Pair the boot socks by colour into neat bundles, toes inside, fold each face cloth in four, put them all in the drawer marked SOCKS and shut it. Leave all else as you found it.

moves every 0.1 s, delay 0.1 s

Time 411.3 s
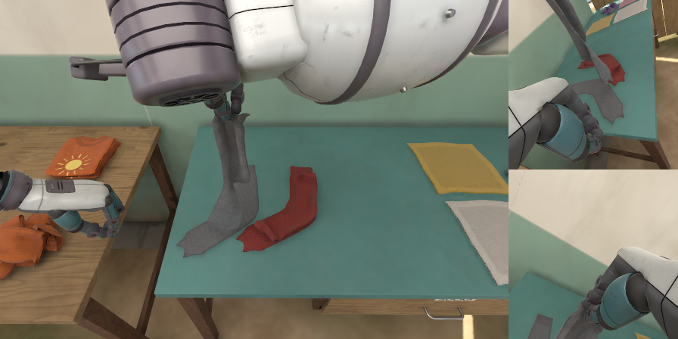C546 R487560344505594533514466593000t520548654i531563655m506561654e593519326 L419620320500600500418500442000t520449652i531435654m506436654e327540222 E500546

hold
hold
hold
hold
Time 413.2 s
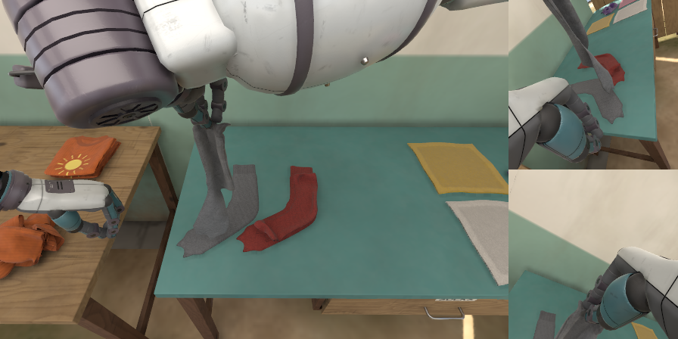C546 R477561338509594533524466591000t520548654i531563655m506561654e574499326 L419620320500600500418500442000t520449652i531435654m506436654e327540222 E500546

R486505492500505500500e472474494
R487503493500505500500e474473492
R488506493499505500500e473478492
R488505494500505500500e473482493
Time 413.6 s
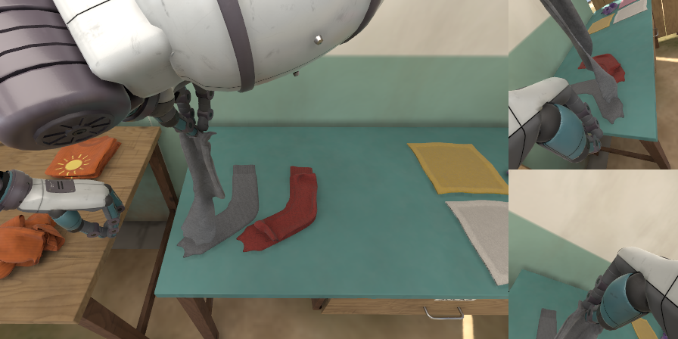C546 R472563336511594533530466589000t520548654i531563655m506561654e565491324 L419620320500600500418500442000t520449652i531435654m506436654e327540222 E500546

R487504494500505500500e474487495
R488505494500504500500e475490495
R488506494500504500500e476491495
R488507494500505500500e473487492
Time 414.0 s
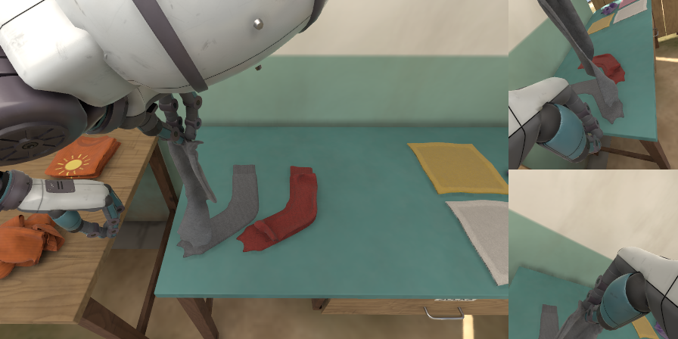C546 R467566333513594532537466586000t520548654i531563655m506561654e553485321 L419620320500600500418500442000t520449652i531435654m506436654e327540222 E500546

R488509495500505500500e472485490
R488510495500504500500
R490512495500504500500e482513506
R493513498499503500500e490523512
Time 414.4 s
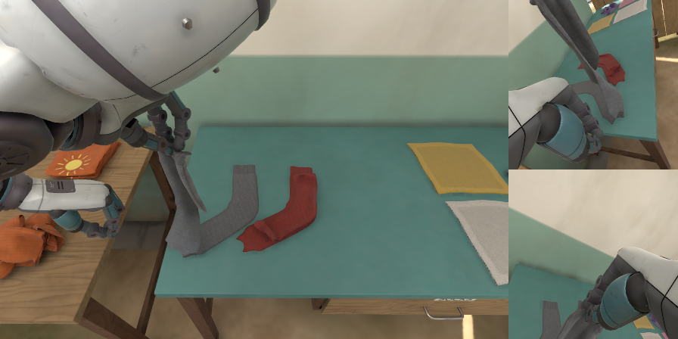C546 R462570330516594531543465583000t520548654i531563655m506561654e541483320 L419621320500600500418500442000t520449652i531435654m506436654e327540222 E500546

R497513501499502500500e496523512
R501513504
R503512506500500501500
R505511508499499501500e504496498
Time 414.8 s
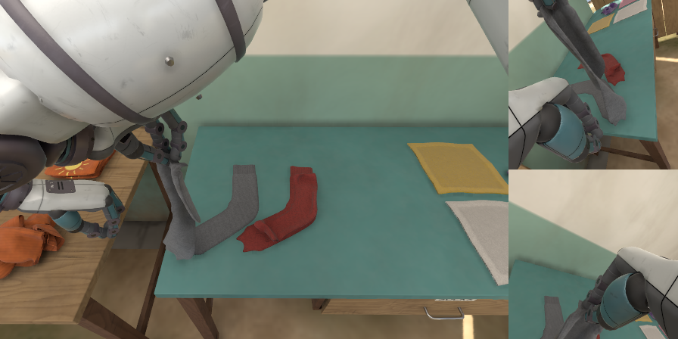C547 R461575331517594530545466583000t520548654i531563655m506561654e540490323 L419620320500600500418500442000t520449652i531435654m506436654e327540221 E500546

R506512509e502485493
R506510511499499501500e500482490
R506511511e505491496
R506512511499499501500e507501501
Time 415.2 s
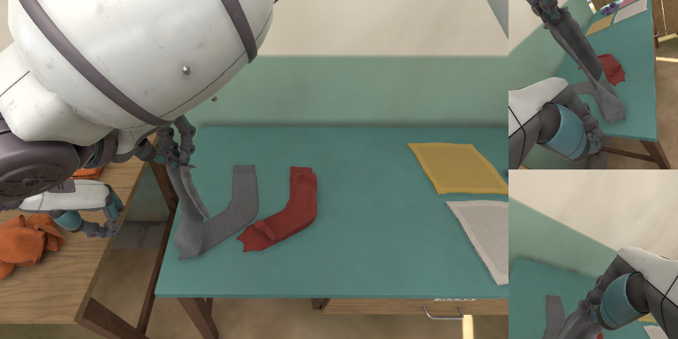C546 R463581335515595528545468583000t520548654i531563655m506561654e541485321 L419621320500600500418500442000t520449652i531435654m506436654e327540222 E500546

R506511511499499500500
R506510510499498500500
R506511509499498501500
R506511508499498501500
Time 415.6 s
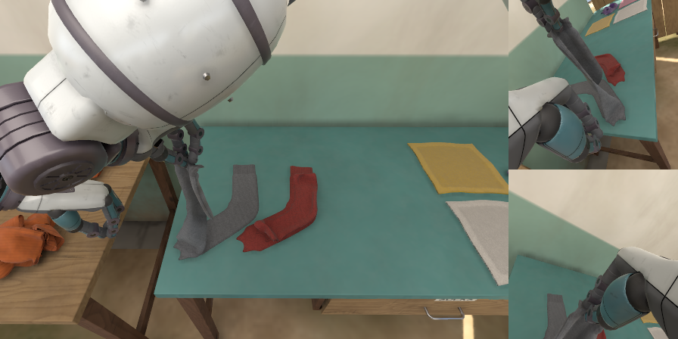C547 R465585339515595527543469585000t520548654i531563655m506561654e543486321 L419620320500600500418500442000t520449652i531435654m506436654e327540221 E500546

R506511509499497501500
R507511510499497501500 Li500501499
R507511510499498501500
R506511509499498501500 Li500501500
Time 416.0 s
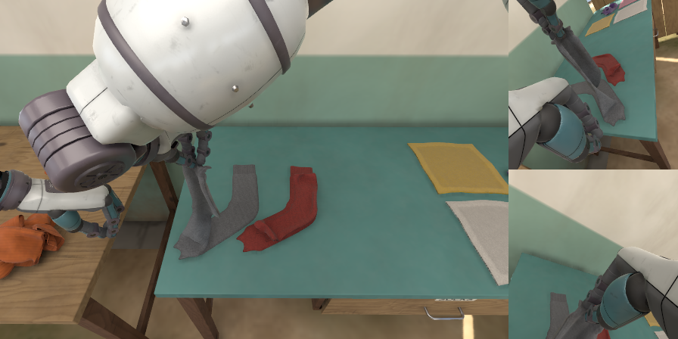C546 R468590343512596526540471587000t520548654i531563655m506561654e549490324 L419620320500600500418500442000t520449652i531435654m506436654e327540222 E500546

R506511509499498500500e513514507
R507511509499498500500
R507510510499498501500
R507510510499497501500
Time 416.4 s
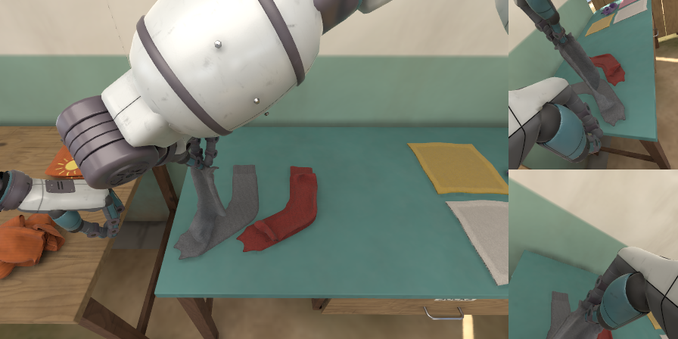C546 R471595347511596525538473589000t520548654i531563655m506561654e554495326 L419620320500600500418500442000t520449652i531435655m506436654e327540222 E500546

R507510509499497501500
R507509507
R506508506499498500500 Li500502499
R504505505
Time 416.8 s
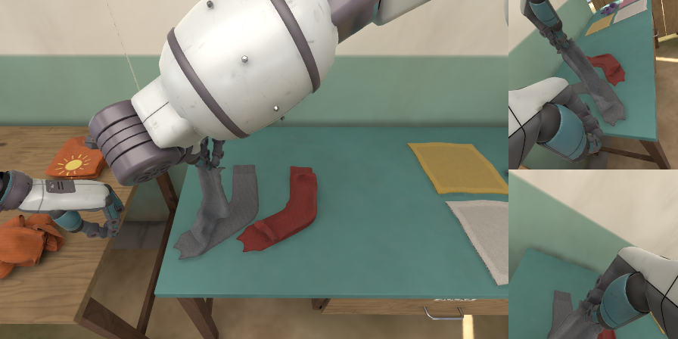C546 R474599351509597524535474590000t520548654i531563655m506561654e559497327 L419620320500600500418500442000t520449652i531435655m506436654e327540222 E500546

R502503504
R501502502500500501500
hold
hold
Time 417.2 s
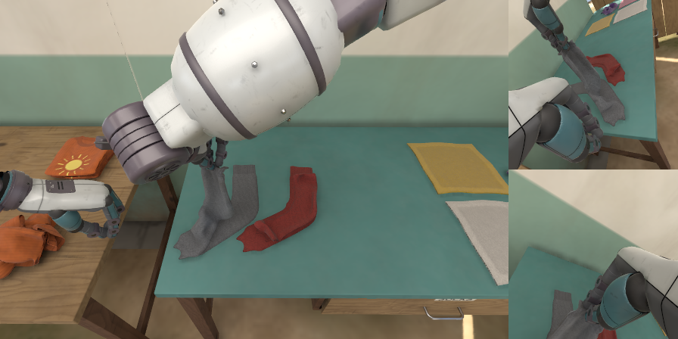C546 R475601352509597523534475591000t520548654i531563655m506561654e560498327 L419620320500600500418500442000t520449652i531435654m506436654e327540222 E500546

hold
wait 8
Lt501497500i499502500
hold
Lt501497499
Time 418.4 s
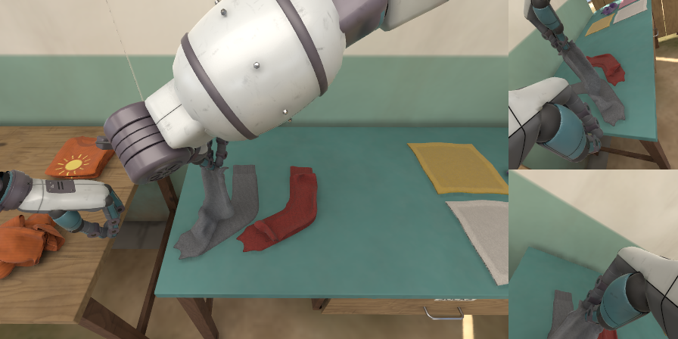C546 R475601352509597523534475591000t520548654i531563655m506561654e560498327 L419620320500600500418500442000t520449653i530435655m506436654e327540222 E500546

Lt501498499i500502499
Li500501499
Lt501497499i500502499
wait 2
R504501502500499500500
R510502504e509497498
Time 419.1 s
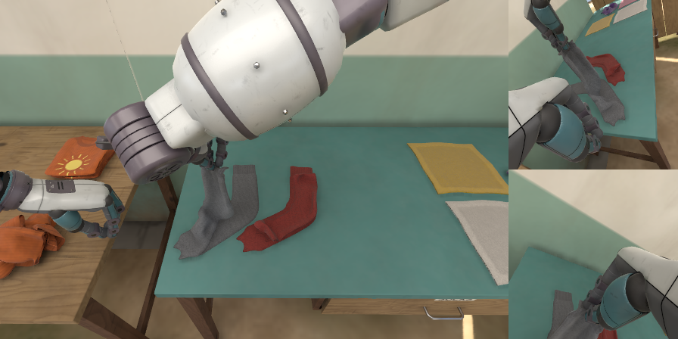C546 R475601352509597523534475591000t520548654i531563655m506561654e561498327 L419620320500600500418500442000t520449653i530435655m506436654e327540222 E500546

R517504508499498500500
R521505511498498500500
R522507512498498501500
R522507513499497501500e525501496
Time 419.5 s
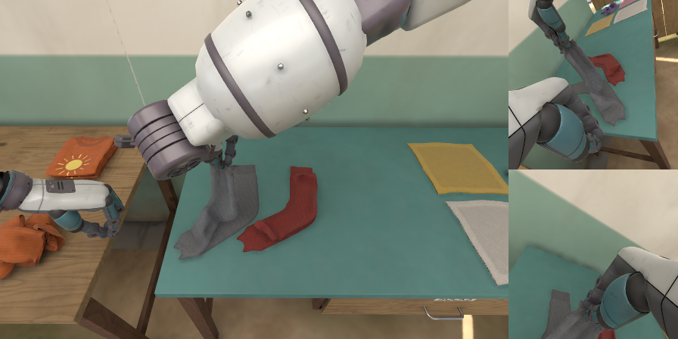C546 R482602356508597522531477592000t520548654i531563655m506561654e570499326 L419621320500600500418500442000t520449653i530435655m506436654e327540222 E500546

R520508513
R517508512499498500500
R515510512499497500500
R513510514499497501500
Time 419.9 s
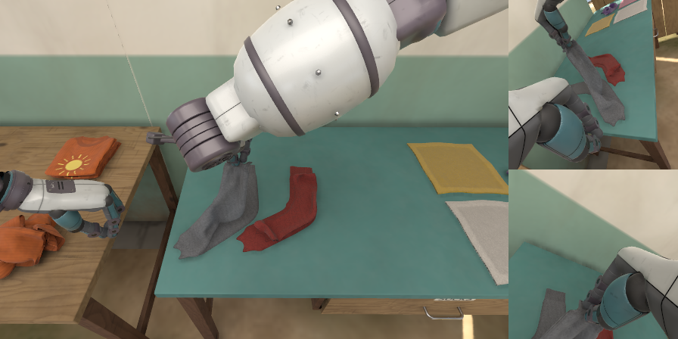C546 R490606361507598521528478594000t520548654i531563655m506561654e579500325 L419621320500600500418500442000t520449653i530435655m506436654e327540222 E500546

R510510514499497501500
R508510514499498500500e509504500
R504511514499497500500e505504501
R502512514500496500500
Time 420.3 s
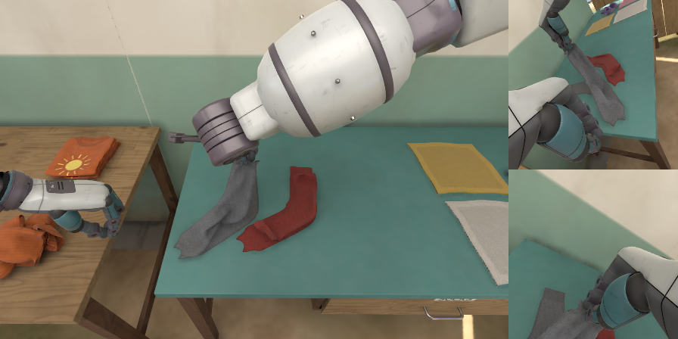C546 R494610367505598519524480595000t520548654i531563655m506561654e583502325 L419620320500600500418500442000t520449653i530435655m506436654e327540222 E500546

R502513516500496500500
R503514516500496501500
R502516516500496501500
R502516516501496500500e500511503
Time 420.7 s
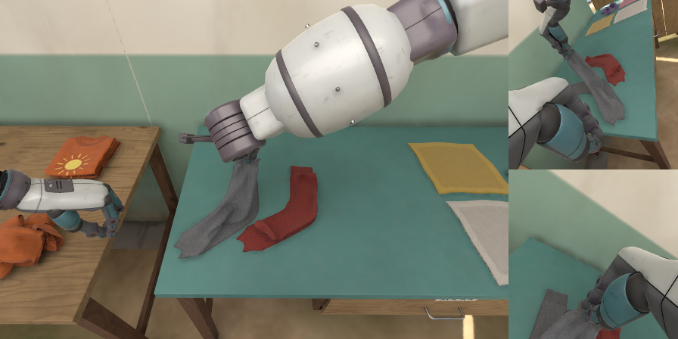C546 R495616373504598519519481596000t520548654i531563655m506561654e586507325 L419620319500600500418500442000t520449653i530435655m506436654e327539221 E500546

R501517516501496500500
R500517516500496500500e506521504
R501518516500497500500e512529504
R502517516500497501500
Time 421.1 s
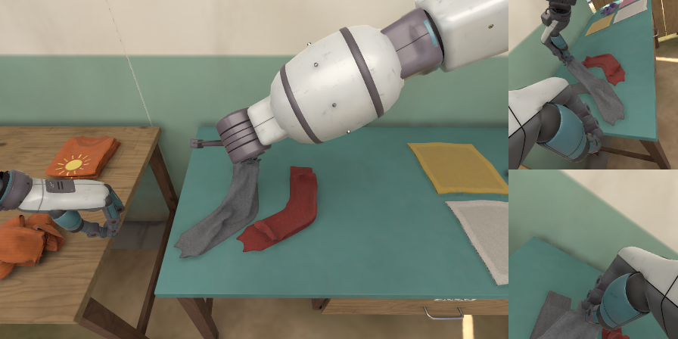C546 R495623380504598519513481597000t520548654i531563655m506561654e588515327 L419620319500600500418500442000t520449653i530435655m506436654e327540222 E500546

R501514517501496501500
R500518514
R498516514501497500500
R496516515501497500500
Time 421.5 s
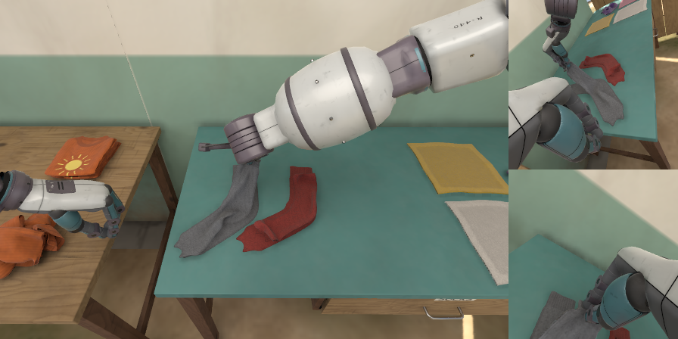C546 R495631387502598519509480598000t520548654i531563655m506561654e588522329 L419620320500600500418500442000t520449653i530435655m506436654e327540222 E500546

R496517515500497500500
R496516515500497501500e499518503
R495516514500497501500e503525502
R495517514500497500500e501524502
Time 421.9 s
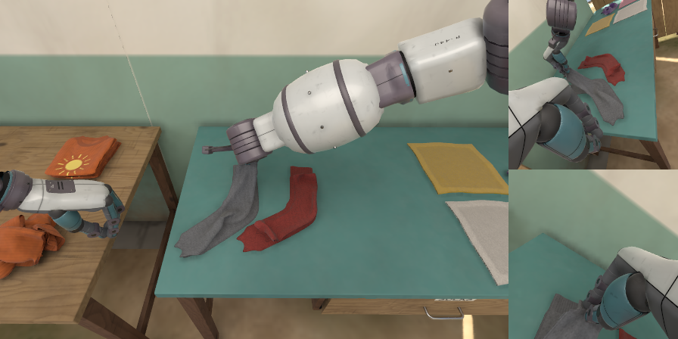C546 R493638394501598519504481598000t520548654i531563655m506561654e587530330 L419620320500600500418500442000t520449653i530435655m506436654e327540222 E500546

R496516514501497500500e496518503
R495518513e494514503
R495518512501499501500e492514503
R496517512
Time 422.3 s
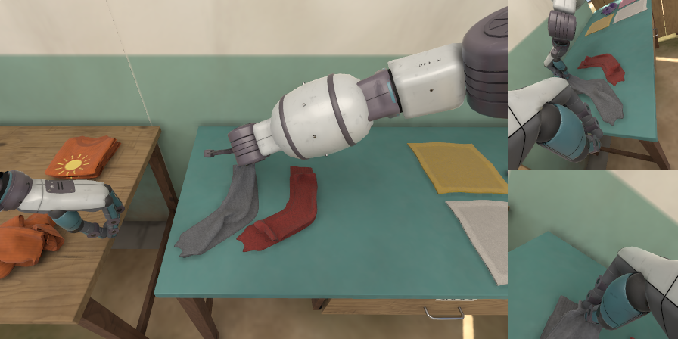C546 R491645399501598520501480598000t520548654i531563655m506561654e584536331 L419620320500600500418500442000t520449653i530435655m506436654e327540222 E500546

R498519511500499500500
R498519510
R497517509
R497515507e492510502
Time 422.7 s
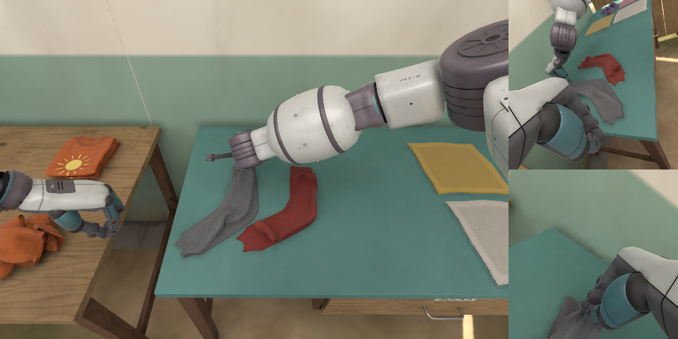C546 R490653404500598520500480598000t520548654i531563655m506561654e581543332 L419620320500600500418500442000t520449653i530435655m506436654e327540222 E500546

R498511505
R500506504
R500503502
R500501500
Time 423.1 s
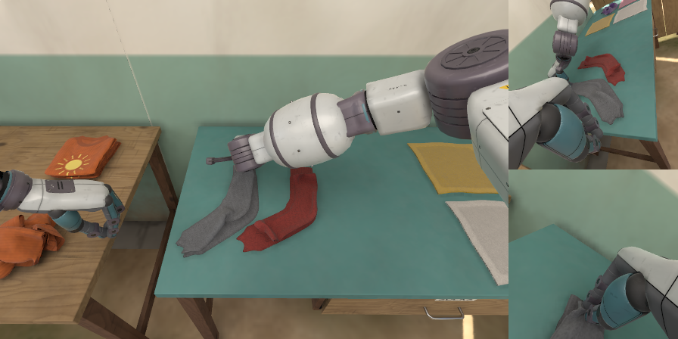C546 R489657406500598520500480598000t520548654i531563655m506561654e580545332 L419620320500600500418500442000t520449653i530435655m506436654e327540222 E500546

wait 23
Lt501498499
hold
hold
hold
hold
hold
R500501501
R500502503500501500500t502516495i498491497m500500499
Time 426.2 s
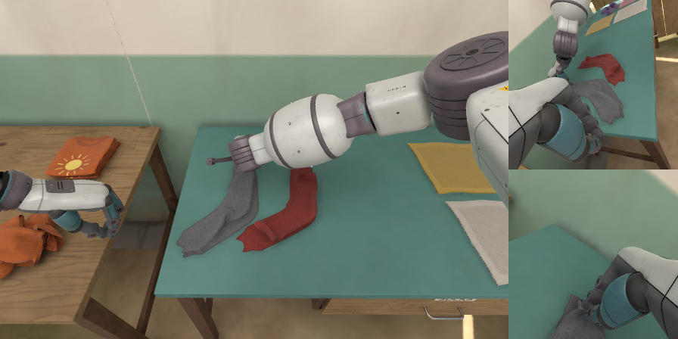C546 R489657406500598520500480598000t520548654i531563655m506561654e579545332 L419620320500600500418500442000t520449652i530435655m506436654e327540222 E500546

R500502502t502500498i499506500m500511500
R500501501t501486499i499518501m500521501
Rt502481499i499521499m500517500
Rt501482500i500519499m500515500
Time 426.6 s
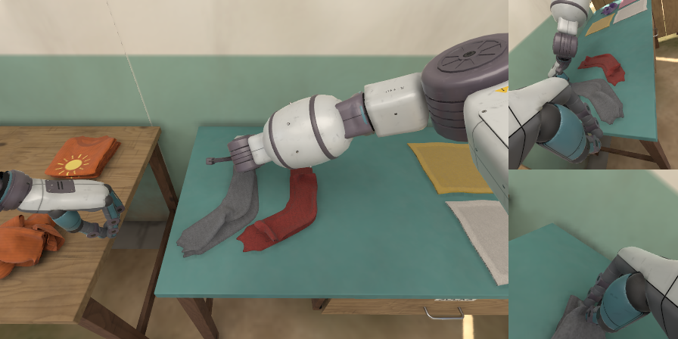C546 R489658407500598520501480598012t521542653i530573656m506576654e579546332 L419620320500600500418500442000t520449652i530435655m506436654e327540222 E500546

Rt500491500i500509499m500507500
Rt500498500i500502500
hold
hold
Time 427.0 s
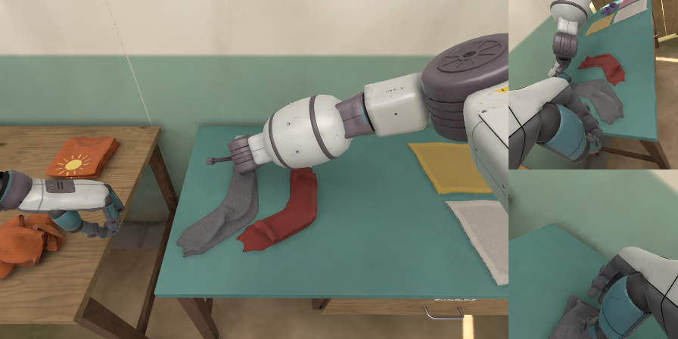C546 R489658407500598520501480598035t522530653i530586655m506586654e579546333 L419620320500600500418500442000t520449652i530435655m506436654e327540222 E500546

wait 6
R500496500t500497500i500503500m500503500 L506504502t501500500i500499500m500498500
R500490501499500500500t500493500i500507500m500507500 L513508504500499500500t501512501i501487501m500491500
R501483502498500500500t500493500i500507500m500507500e502485500 L521513507500498500500t501524501i501476501m500477501
R502479503498500500500e503480499 L526516509500498500500t500527500i500473500m500473501
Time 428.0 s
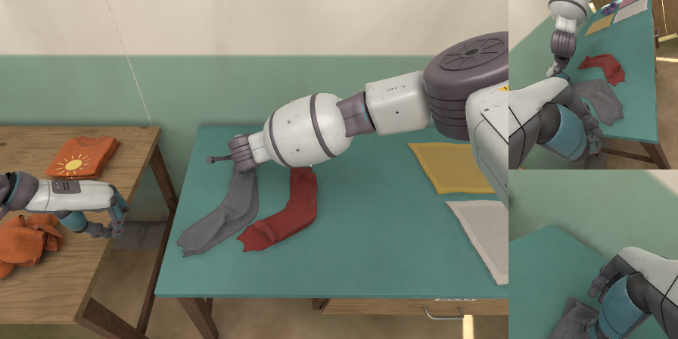C546 R489655407500598519501481598044t521526653i530590655m506590654e580543333 L423623321500600500419500441004t521455653i531429655m506431654e327546226 E500546

R503478503497500500500 L528517509500498500500t500519500i499482499m500481500
R504480502497500500500 L526515509500497501500m500490499
R505483501497500500500 L522514508
R506485500 L519512507t501500500i499500500
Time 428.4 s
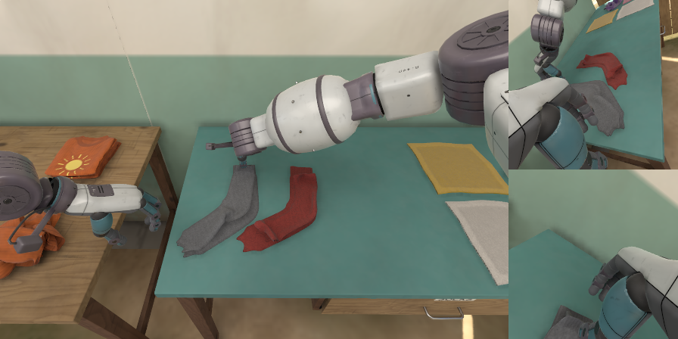C546 R490647408500599515501485599050t521523653i530593655m505593654e582537332 L434630325500600499421499439051t521478653i530406655m505407654e330562236 E500546

R509486501498500500500e508486497 L516512507
R512487500497499500500e511485496 L516511507i500501500
R516488500497500500500e514487495 L516511507
R520489500497500500500e516489494 L516511506
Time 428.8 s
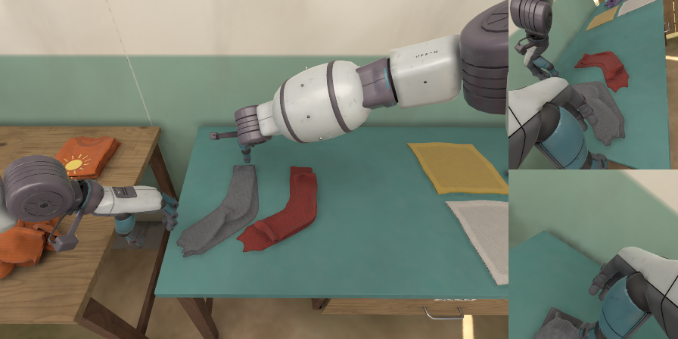C546 R495641408500599512500488599050t521523653i530593655m505593654e587531330 L441635328500600500421499438051t522477653i530407655m505406654e334572242 E500546

R523489501e518489493 L515510507
R526489501498500500500e520489492 L514510506
R529491499497500500500e522490491 L513510506
R532491500497500500500e525490489 L512509506
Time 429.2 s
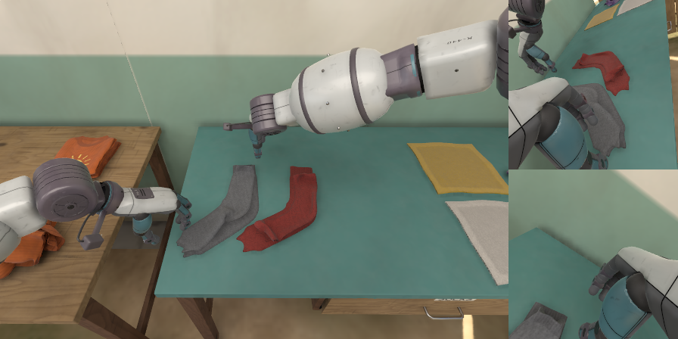C546 R505636408500600509501491600050t521523653i530593655m505593654e595527327 L447639331500600500421499438050t522477653i530407655m505406654e337579247 E500546

R535491500497500500500e529495487 L512508505
R537492499e536506484 L511507505
R541493499498500500500 L509506505
R544495500497500500500 L508507505
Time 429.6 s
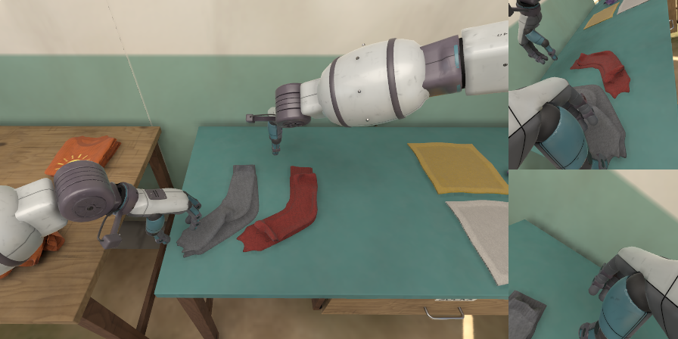C546 R520632407500600506500494600050t521523653i530593655m505593654e609527320 L452642333500600500421500438050t522477653i530407655m505406654e340585251 E500546

R545495500497500500500e530494481 L506506505
R546497499e528493481 L505505504
R542497499498500500500e528500481 L504503503
R538499499498500500500e529512481 L502502502
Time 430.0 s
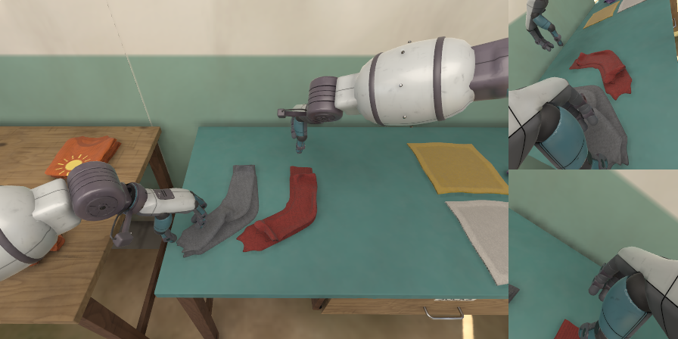C546 R540631407500600502500498600050t521523653i530593655m505593654e622526312 L455645335500600500421500438050t522477653i530407655m505406654e342588253 E500546

R529499499e522511485 L501501502
R520500499499500500500e513504490
R508499500499500500500e505500496 L500500501
R502500501
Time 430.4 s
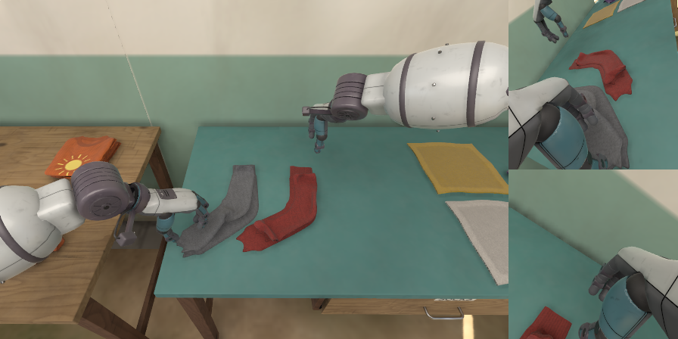C546 R550630407500600500500500600050t521523653i530593655m505593654e628528307 L455645336499600500421500438050t522477653i530407655m505406654e342589253 E500546

hold
hold
hold
hold
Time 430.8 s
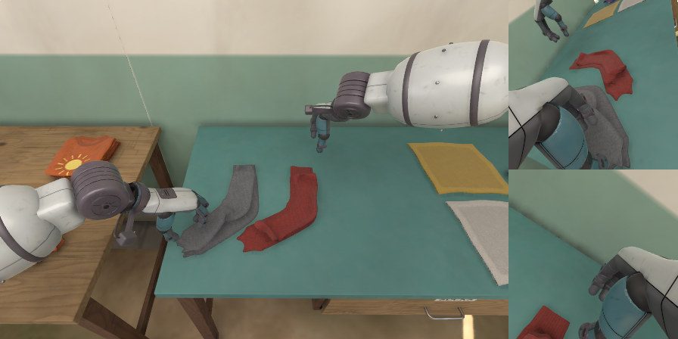C546 R551630407500600500500500600050t521523653i530593655m505593654e629528307 L455645336500600500421500438050t522477653i530407655m505406654e343588253 E500546

R500500499
L500501500
hold
hold
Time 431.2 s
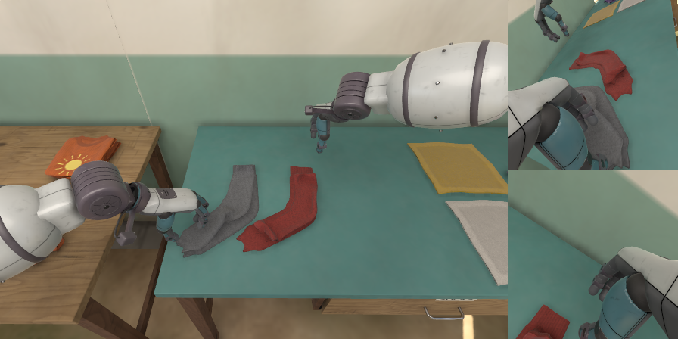C546 R551630407500600500500500600050t521523653i530593655m505593654e629528307 L455645336500600500421500438050t522477653i530407655m505406654e343589253 E500546

hold
L501503500
L502508501
L503513503
L504517504500500499500
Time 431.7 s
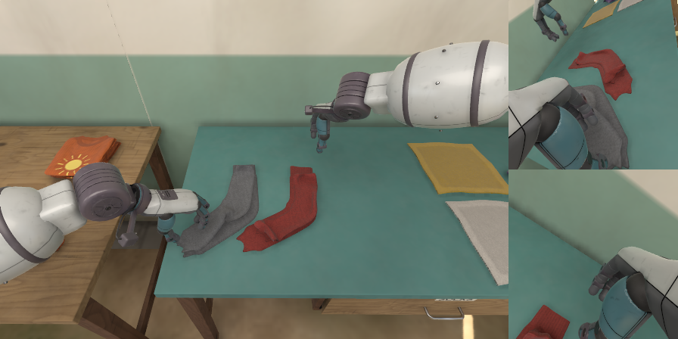C546 R551630407500600500500500600050t521523653i530593655m505593654e629528307 L456647336499600500421499438050t522477653i530407655m505406654e344590254 E500546

L504519504
L503519505
L503516505
L503514503
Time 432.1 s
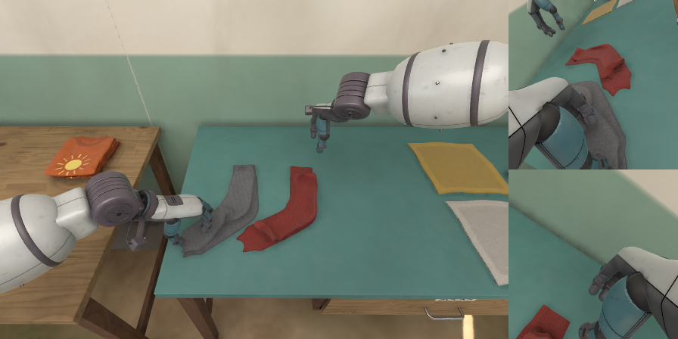C546 R551630407500600500500500600050t521523653i530593655m505593654e629528307 L457655338500600500421500439050t522477653i530407655m505406654e346595254 E500546

L502510502
L501507501
hold
hold
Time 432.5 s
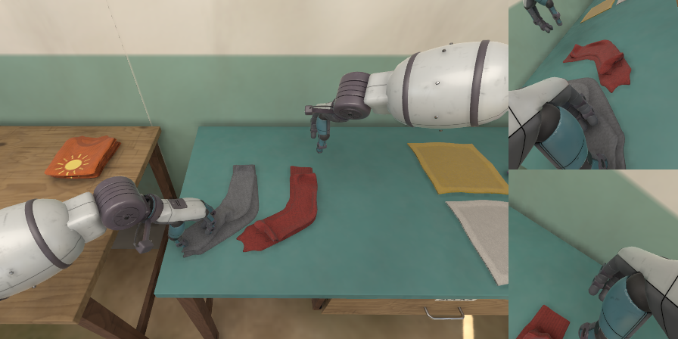C546 R551630407500600500500500600050t521523653i530593655m505593654e629528307 L458659339500600500421500438050t522477653i530407655m505406654e347597254 E500546

hold
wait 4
L500501500
L500502500
L500503500
